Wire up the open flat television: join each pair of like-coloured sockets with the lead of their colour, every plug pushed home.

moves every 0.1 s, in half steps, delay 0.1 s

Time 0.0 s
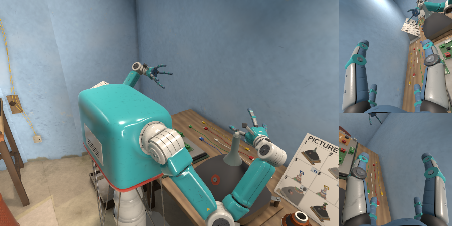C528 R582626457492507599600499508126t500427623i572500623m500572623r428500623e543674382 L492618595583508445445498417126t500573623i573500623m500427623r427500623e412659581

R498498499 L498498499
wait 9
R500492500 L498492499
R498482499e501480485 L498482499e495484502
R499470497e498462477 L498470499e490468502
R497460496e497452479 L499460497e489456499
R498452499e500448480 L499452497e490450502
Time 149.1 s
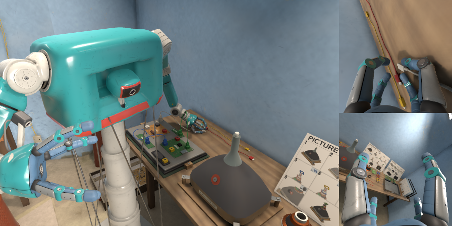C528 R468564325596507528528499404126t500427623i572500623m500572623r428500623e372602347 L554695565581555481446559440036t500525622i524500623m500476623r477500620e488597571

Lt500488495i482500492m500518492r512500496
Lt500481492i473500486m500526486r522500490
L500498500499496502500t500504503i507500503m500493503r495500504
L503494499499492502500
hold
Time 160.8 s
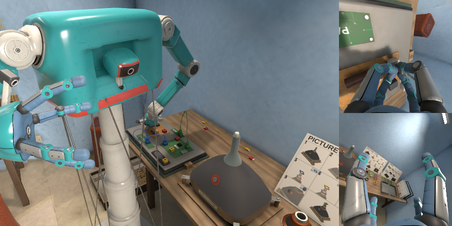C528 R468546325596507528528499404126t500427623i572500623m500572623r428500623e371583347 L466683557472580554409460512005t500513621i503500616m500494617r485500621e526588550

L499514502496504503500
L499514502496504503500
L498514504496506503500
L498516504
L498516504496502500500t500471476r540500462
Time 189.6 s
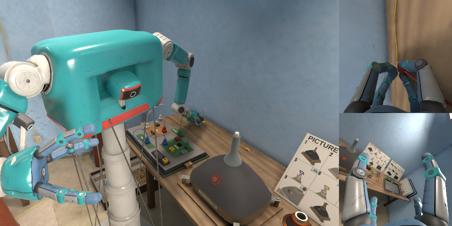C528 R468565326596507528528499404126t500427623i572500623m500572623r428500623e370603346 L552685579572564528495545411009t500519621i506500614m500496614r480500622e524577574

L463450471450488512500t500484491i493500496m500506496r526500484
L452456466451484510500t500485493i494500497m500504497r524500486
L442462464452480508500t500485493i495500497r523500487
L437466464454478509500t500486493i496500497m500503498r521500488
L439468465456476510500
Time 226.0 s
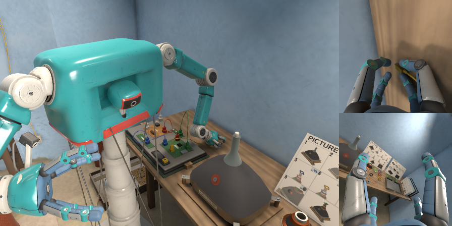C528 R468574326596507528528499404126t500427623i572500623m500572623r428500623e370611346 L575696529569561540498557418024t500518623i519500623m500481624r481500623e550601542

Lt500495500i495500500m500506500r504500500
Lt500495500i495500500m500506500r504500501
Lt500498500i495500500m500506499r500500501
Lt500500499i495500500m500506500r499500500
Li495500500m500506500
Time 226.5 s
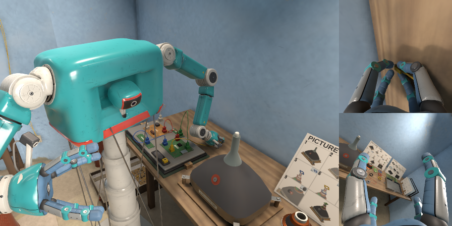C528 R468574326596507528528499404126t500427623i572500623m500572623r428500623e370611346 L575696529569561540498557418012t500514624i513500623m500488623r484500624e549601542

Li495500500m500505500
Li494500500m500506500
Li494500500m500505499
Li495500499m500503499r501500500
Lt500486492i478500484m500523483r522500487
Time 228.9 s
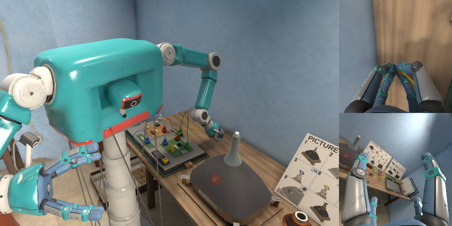C528 R468574326596507528528499404126t500427623i572500623m500572623r428500623e370611346 L568678514556581514484528405003t500511621i505500622m500495623r488500621e554578550

L420480421458508524500t500478485i468500469m500534467r532501475
L413490426458504524500t500476483i466500465m500536463r534501472
L408494428460504528500t500477483i466500466m500535464r533501472
L404498437464504534500t500479485i469500470m500533468r531501476
L398502444469506538500
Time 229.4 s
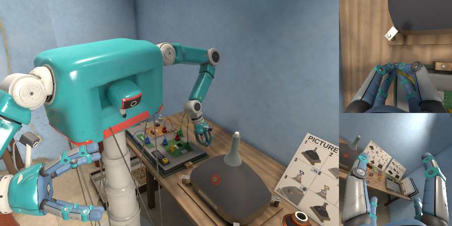C528 R468574326596507528528499404126t500427623i572500623m500572623r428500623e370611346 L544674492534592478476485404003t500511621i505500622m500495623r488500621e552579552

L395506455477508544500r531501476
L391508464486510549500
L393504470495514548500t500478484i467500468m500535466r532501474
L398500477504518548500t500479485i469500470m500533468r531501476
L405500491516518547500t500476483i466500465m500536463r534501471
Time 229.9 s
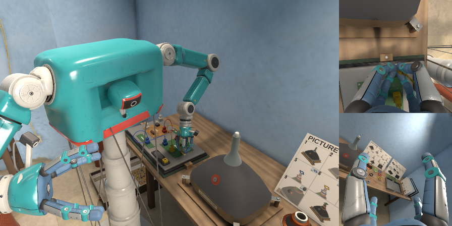C528 R468574326596507528528499404126t500427623i572500623m500572623r428500623e370611346 L514676480490592463480462410003t500511621i505500622m500495623r488500621e554586547

L415500502523518541500t500474479i463500459m500538457r537501466
L445502509522514533500t500471476i462500453m500540451r539501461
L474508514519508520500t500473478i463500457m500539455r537501464e529496443
L490506511511502510500t500476482i465500463m500537461r535501470e519494460
Lt500480486i469500470m500533468r531501476e508496484
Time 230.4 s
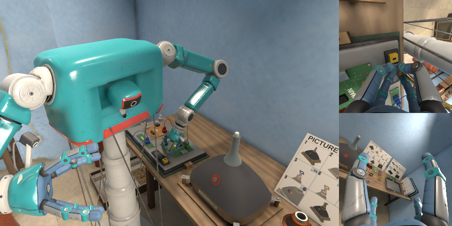C528 R468574326596507528528499404126t500427623i572500623m500572623r428500623e370611346 L497678481459589482479472406002t500511621i505500622m500496623r488500621e562587532

L499498502r531501476
Lt500479486r531501476
hold
L500502496
L501504494
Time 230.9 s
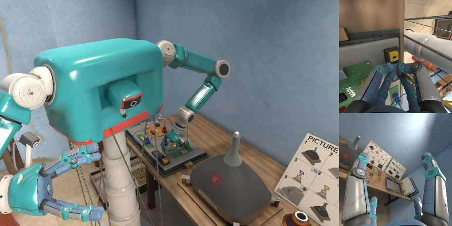C528 R468574326596507528528499404126t500427623i572500623m500572623r428500623e370611346 L497678481458589482480472406003t500511621i505500622m500495623r488500622e562587531

L503504493e507500481
L503506493500502500500e509498476
L503506495
L501504494r531501476
L501506494r531501476
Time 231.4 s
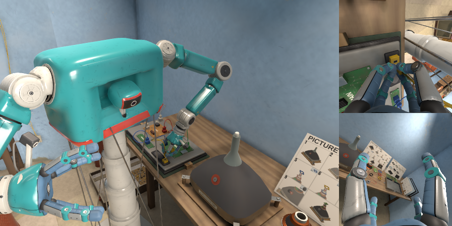C528 R468574326596507528528499404126t500427623i572500623m500572623r428500623e370611346 L498680479458589483479472406003t500511621i505500622m500495623r488500622e563588527

L503506495r531501476
L499504497r531501476
L497502501r531501476
L496502503r531501476
L495504502r531501476
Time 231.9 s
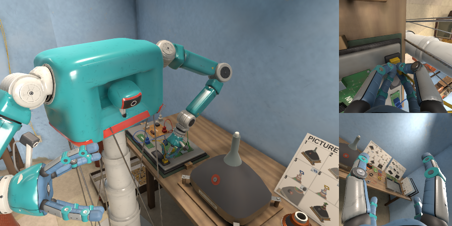C528 R468574326596507528528499404126t500427623i572500623m500572623r428500623e370611347 L498682479458589483479472406003t500511621i505500622m500495623r488500622e563589526

L496504500r531501476
L497502501r531501476
L496502503r531502476
L495504502r531502476
L500498500t500476482i465500463m500537461r535501469
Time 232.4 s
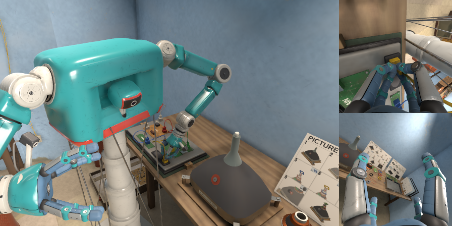C528 R468574326596507528528499404126t500427623i572500623m500572623r428500623e370611347 L497683479458589483479472406002t500511621i505500622m500495623r487500622e562591526

Lt500474480i464500460m500538457r537501466
Lr537501466
Lr537501466
Lr537501466
Lr537501466
Lt501475481i464500462m500537459r536501468
L499498502t501480486i469500471m500533469r531502476
L501500503502498501500t501479485i468500469m500534467r532502474
Lt501480486i469500471m500533469r531502476
L502500501t501479485i468500469m500534467r532502474
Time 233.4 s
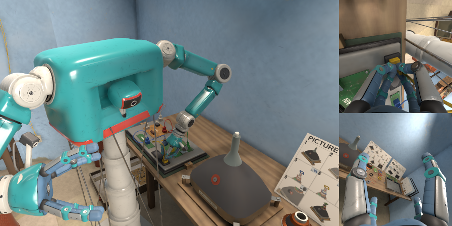C528 R468574326596507528528499404126t500427623i572500623m500572623r428500623e370611346 L497683479458589483480473406002t500511621i505500622m500495623r487500622e562590526

Lt501476482i465500463m500537461r535501469
L501500498t501473479i463500458m500539455r538501464
L499500497t501472477i462500454m500540451r539501460
L496500498r539501460
Lr539501460
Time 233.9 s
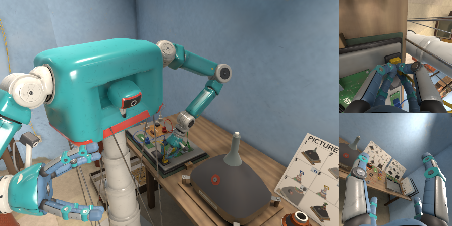C528 R468574326596507528528499404126t500427623i572500623m500572623r428500623e370611347 L497683479458589483480473406002t500511621i505500622m500496623r487500621e562590525

L500500500r539501460
L500502500
L500504500
hold
hold
L502506501496500503500
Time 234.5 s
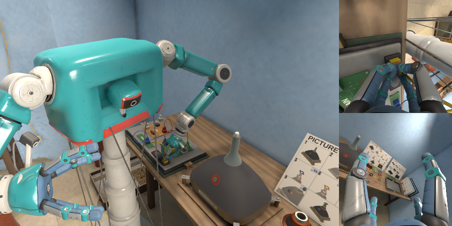C528 R468574326596507528528499404126t500427623i572500623m500572623r428500623e370611347 L497683479457589483480473406002t500511621i505500622m500496623r487500621e562590525

L501508503e504498491
L501506503505500494500e502506481
L500506500513500482500
L499506502516500475500
L499506502518500471500
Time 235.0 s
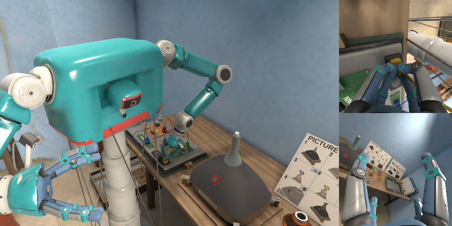C528 R468574325596507528528499404126t500427623i572500623m500572623r428500623e370611347 L497683479465593488478479405002t500511621i505500622m500496623r487500621e562592522

L501506503520498472500
L501506503520498472500
L503506504517500473500
L505504504515500478500
L506506505509500485500
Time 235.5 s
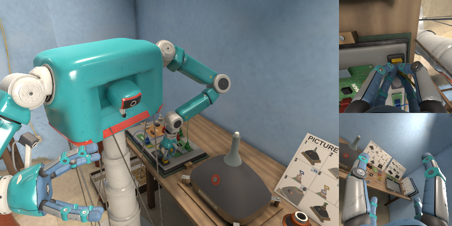C528 R467574325596507528528499404126t500427623i572500623m500572623r428500623e370611346 L496683478487599502475499403002t500511620i504500622m500496623r487500621e560601513

L508506506r540501460
hold
Lr540501459
L510506507r540501459
L512506508r540501459
L514506509r540501459
L515506511r540501459
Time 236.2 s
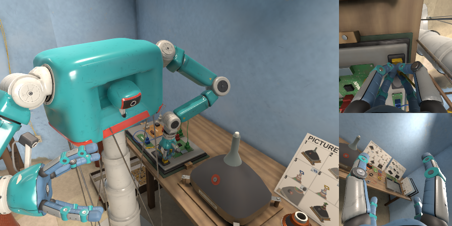C528 R467574325596507528528499404126t500427623i572500623m500572623r428500623e370611346 L496683478488599503475500403002t500511620i504500622m500496623r487500621e559602512

L516508512r540501459
hold
hold
hold
hold
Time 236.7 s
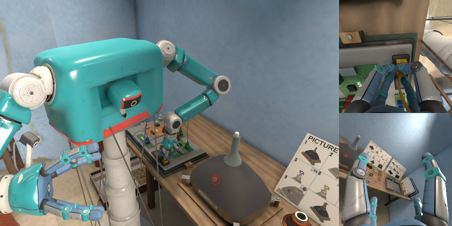C528 R468574326596507528528499404126t500427623i572500623m500572623r428500623e370611346 L498684480489599504475501403001t500510620i504500621m500496623r487500622e560601513

hold
hold
hold
hold
hold
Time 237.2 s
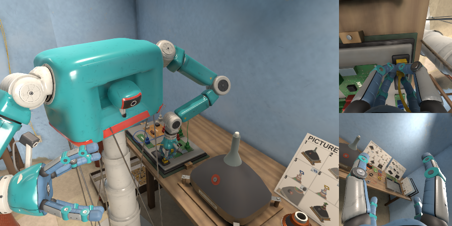C528 R468574325596507528528499404126t500427623i572500623m500572623r428500623e370611346 L498684480490599504475501403001t500510620i504500621m500496623r487500622e560601512

hold
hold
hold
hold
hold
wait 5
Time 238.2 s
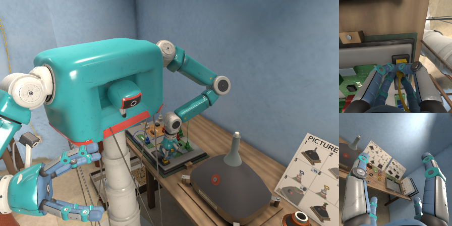C528 R468574325596507528528499404126t500427623i572500623m500572623r428500623e370611346 L498684480490599504475501403001t500510620i504500621m500496623r487500622e560601512

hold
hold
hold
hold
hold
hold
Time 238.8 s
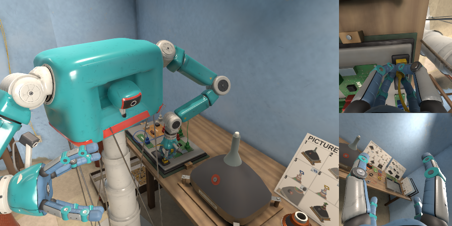C528 R468574325596507528528499404126t500427623i572500623m500572623r428500623e370611346 L498684480490599504475501403000t500509620i504500621m500496623r487500622e560601512

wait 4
L501490503497498496500
L499478502494498495500
L506468501487498490500
L520464500481498484500t500478483i466500464m500536461r536499467
L546468502477496483500t500482487i470500472m500532469r532499474
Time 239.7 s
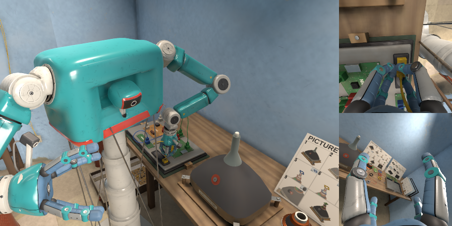C528 R468574325596507528528499404126t500427623i572500623m500572623r428500623e370611346 L501678479497600495477494403000t500509620i504500621m500496623r487500622e560599517

L570478502475496482500r532499474
L588492510475496482500r532499474
L600502522475496482500
L609498531476496480500
L611492537479496479500
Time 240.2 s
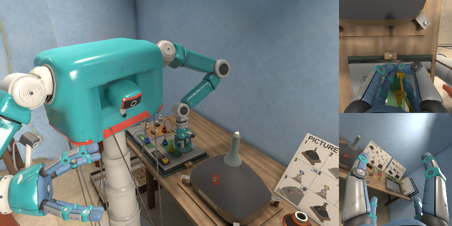C528 R468574326596507528528499404126t500427623i572500623m500572623r428500623e370611346 L526676483516595472478476405001t500510620i504500621m500496623r487500622e561582537

L606490543497496472500
L602492552521496465500
L597498561534496465500
L593502570539496468500t500481488r532499474
L588504576541496473500r532499474
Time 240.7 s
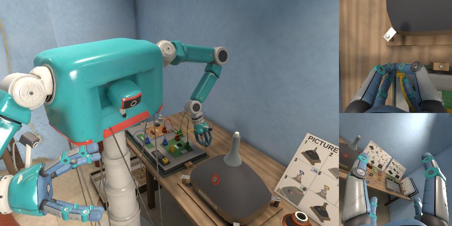C528 R468574325596507528528499404126t500427623i572500623m500572623r428500623e370611346 L555675499543590490476500403001t500510620i504500621m500496623r487500622e561572542

L583510578542492476500r532499473
L574524583541488473500t500481487r532499473
L559538585539488469500t500479485i468500469m500534466r534499471
L538550580539490469500r534499471
L520556567540490472500t500477482i465500464m500537460r537499466
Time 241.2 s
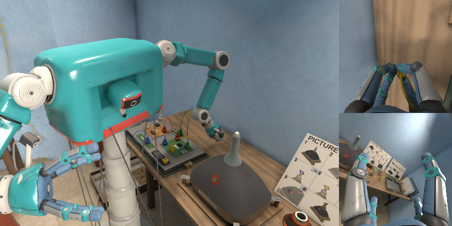C528 R468574326596507528528499404126t500427623i572500623m500572623r428500623e370611346 L573683523564572527491542410001t500510621i504500621m500496623r487500622e561581537

L509554542531494481500t500474479i463500458m500539454r539499460
L506546520518496491500t500473477i462500455m500540451r540499457
L503526508508498497500t500475480i464500460m500538456r538499462
Lt500480485i468500469m500534466r534499471
Lt500482487i470500472m500532469r532498474
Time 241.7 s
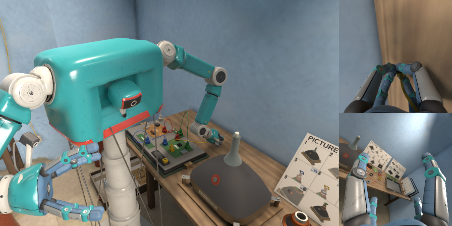C528 R468574326596507528528499404126t500427623i572500623m500572623r428500623e370611346 L575693529569560540498557418000t500510620i504500621m500496623r487500622e559594530

Lr532498474
L500500500r532498473
L502506501r532498473
L501512503r532498473
L499512502r532498473
L498508499r532498473
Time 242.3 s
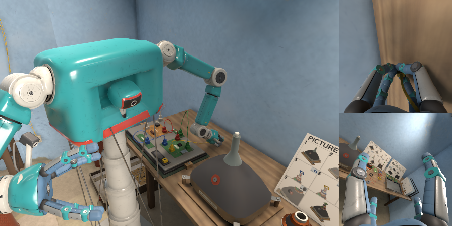C528 R468574326596507528528499404126t500427623i572500623m500572623r428500623e370611346 L575695530569561540498556417001t500510621i504500621m500496623r487500622e558596530

L497504496r532498473
L495502497r532498473
L493502497t499478484i467500466m500536463r535498468
L489502495t499476481i464500461m500538457r538499463
L488500497t499473478i462500455m500540451r540499458
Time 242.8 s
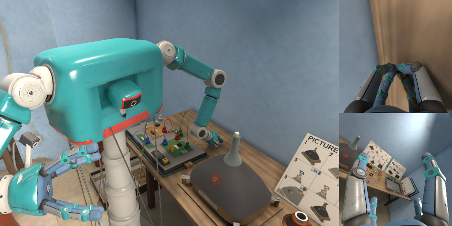C528 R468574326596507528528499404126t500427623i572500623m500572623r428500623e370611346 L574696529569560540498556417000t500510621i504500621m500496623r487500622e558597529

L490500498r540499458
L492502498t499474478r540499458
Lt499474478r540499458
Lt499474478r540499458
L498500499t499474478r540499458
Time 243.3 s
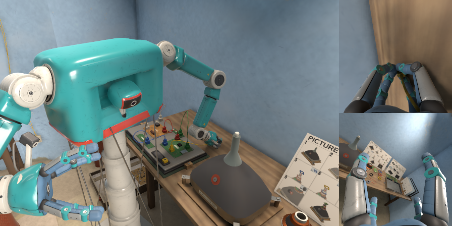C528 R468574325596507528528499404126t500427623i572500623m500572623r428500623e370611346 L573696528569560540499556417000t500509620i504500621m500496623r487500622e557598529

Lt499474478r540499458
Lt499474478r540499458
Lt499474478r540499458
Lt499474478r540498458
Lt499474478r540498458
Lt499474478r540498458
Lt499474478r540498458
Lt499474478r540498458
Lt499474478r540498458
Lt499474478r540498458
Lt499474478r540498458
Lt499477482i465500464m500537460r537498466
Lt500490494i482500488m500519487r519499489
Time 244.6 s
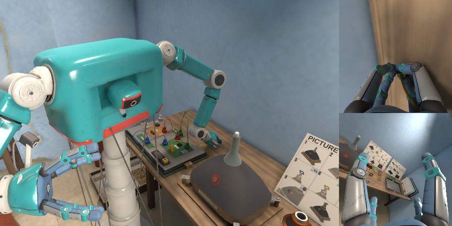C528 R468574326596507528528499404126t500427623i572500623m500572623r428500623e370611346 L573696528569560540498556417000t500510620i504500621m500496623r487500622e557598529

L499498502t500501500i500500501m500499500r500500501
Lt500502500i502500500m500498500r499500500
L497498501t500503500i503500499m500498499r498500499
L497496501t500503500m500499499r498500499
L497496501i501500499
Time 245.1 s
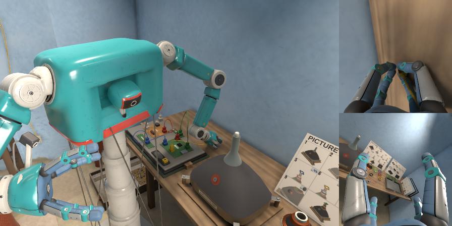C528 R468574326596507528528499404126t500427623i572500623m500572623r428500623e370611346 L572695528569561540498556417009t500514621i508500622m500492623r483500622e558598529

hold
hold
hold
L495496497
L491494496
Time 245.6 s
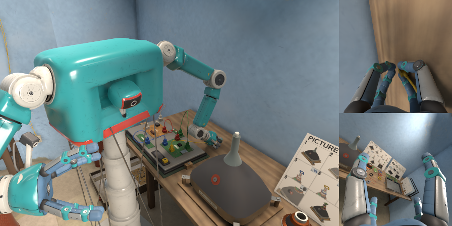C528 R468574326596507528528499404126t500427623i572500623m500572623r428500623e370611346 L572695528569561540498556417010t500515621i509500622m500491623r483500622e558598529

L489496495
L492498494
L495498497
hold
hold
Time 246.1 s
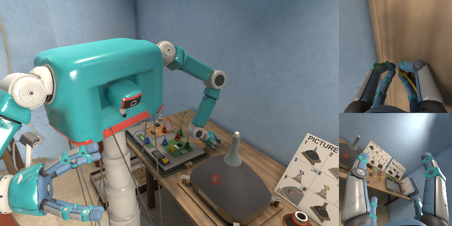C528 R468574326596507528528499404126t500427623i572500623m500572623r428500623e370611346 L570695527569561540498556417010t500515621i509500622m500491623r483500622e557598529

Lt500504500i506500500m500494499r497500500
Lt500506501i510500501m500489500r496500501
Lt500507502i510500501r495500501
Lt500503502r498500501
Lt500500501i504500501r501500500
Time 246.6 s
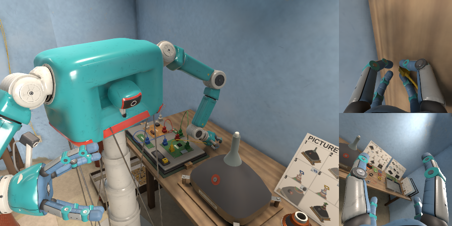C528 R468574326596507528528499404126t500427623i572500623m500572623r428500623e370611346 L570695527569561540498556417027t500521623i518500622m500482623r479500623e557598529

Lm500498500r501500500
hold
hold
L495498497i501500500
L489496495
L486496493
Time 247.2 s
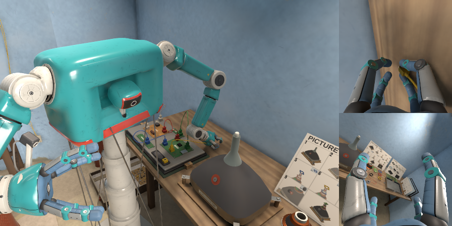C528 R468574326596507528528499404126t500427623i572500623m500572623r428500623e370611346 L569695526569561540498556417027t500520623i520500623m500480623r480500623e557598529

L487498494
hold
hold
hold
L500498500499500502500
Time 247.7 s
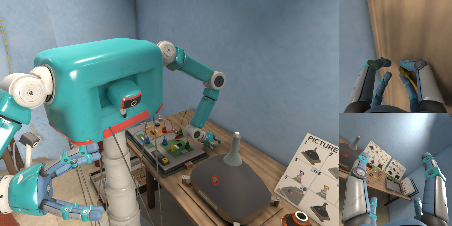C528 R468574326596507528528499404126t500427623i572500623m500572623r428500623e370611346 L568695525569561540498556417027t500520623i520500623m500480623r480500623e557599528

L500498500494500508500
L501498503489500519500
L501498503486500525500
L502498501485500526500
L500498500484500525500
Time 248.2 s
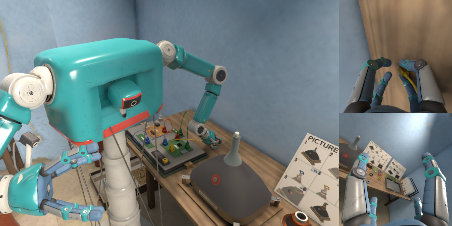C528 R468574326596507528528499404126t500427623i572500623m500572623r428500623e370611346 L568695525557575533489547412027t500520623i520500623m500480623r480500623e560591533

L500496500485502524500
L498496499491502514500
hold
hold
hold
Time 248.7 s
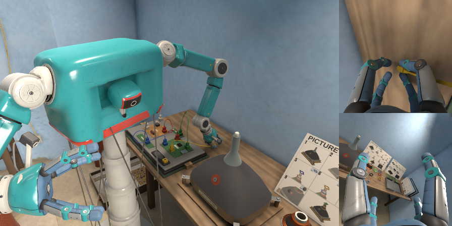C528 R468574326596507528528499404126t500427623i572500623m500572623r428500623e370611346 L567695525549583527484539409027t500520623i520500623m500480623r480500623e560585536

hold
hold
hold
hold
hold
L499494502t500506500i506500500m500494500r495500500
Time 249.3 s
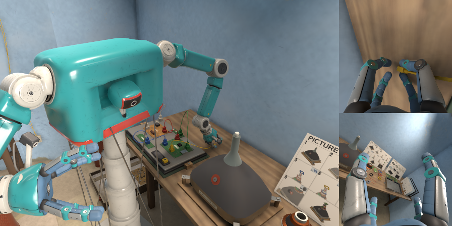C528 R468574326596507528528499404126t500427623i572500623m500572623r428500623e370611346 L567695525549583527484539409027t500520623i520500623m500480623r480500623e560586535

L499490502500498500500
L500480500503494499500i505500500m500495500
L500470496504490497500
L499466493505486494500
L496466494507480490500
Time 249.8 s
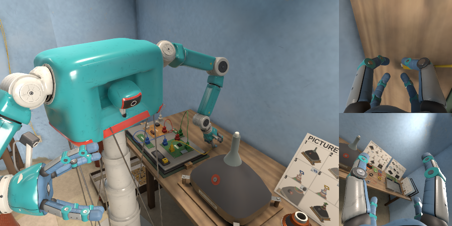C528 R468574326596507528528499404126t500427623i572500623m500572623r428500623e370611346 L567690525548582532490541409039t500526623i526500623m500474623r475500623e561583535

L496472494507480490500
L496480494505486494500
L497490496504492497500
L498496499
hold
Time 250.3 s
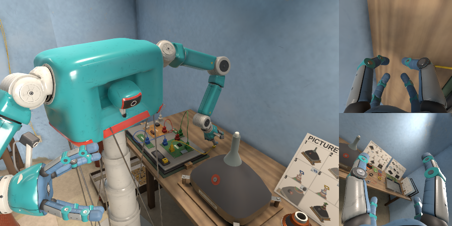C528 R468574326596507528528499404126t500427623i572500623m500572623r428500623e370611346 L567685523548577542504546411039t500526623i526500623m500474623r475500623e562583534

hold
L490504484504486495500
L480510471507474490500
L477514465509470491500
L478512467509470491500
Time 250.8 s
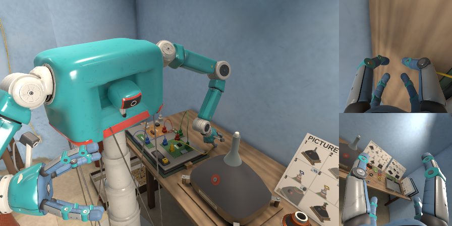C528 R468574325596507528528499404126t500427623i572500623m500572623r428500623e370611346 L563687519545572552520549415039t500526623i526500623m500474623r475500623e562590527

L487506481505482494500
L495500496501494498500
hold
hold
L501504512502504501500
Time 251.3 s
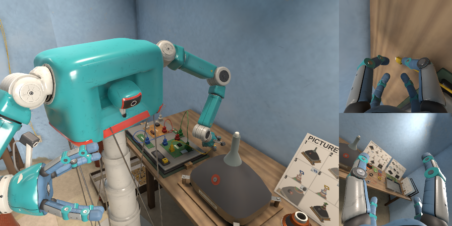C528 R468574326596507528528499404126t500427623i572500623m500572623r428500623e370611346 L562688516542570558529550418039t500526623i526500623m500474623r475500623e561594524

L505512522503508499500
L511518529501508498500
L515522529503508499500
L512522521
L508520511
